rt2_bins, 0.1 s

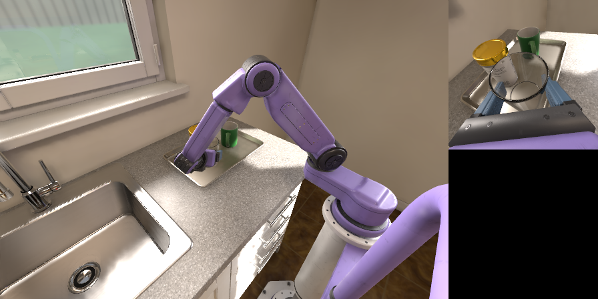R 473 109 1007, 45 -74 -50, -85 -52 0, 78. Camera 40 477 1441, 56 -58 -60, -72 -69 0

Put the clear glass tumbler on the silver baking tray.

0 130 130 118 129 129 129 65
